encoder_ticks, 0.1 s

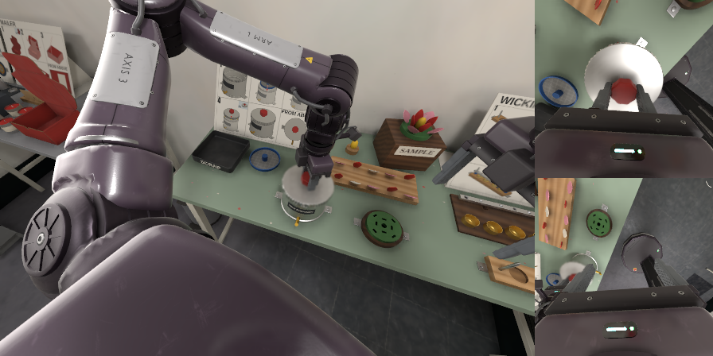R joints 158 19 -129 110 -58 55 -145, 413 -82 317, -1 0 -100, -64 -77 0, 110. L joints -57 141 54 112 -68 18 117, 454 187 124, 0 0 -100, -65 -76 0, 43. Torso joints 727. Camera 112 49 581, 47 40 -79, 64 -77 0
3841,2259,584,3297,1391,2679,396,110,1396,3648,2667,3317,1269,2251,3380,43,727

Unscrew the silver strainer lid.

3839,2259,583,3297,1392,2677,396,110,1397,3651,2661,3315,1275,2253,3654,58,728
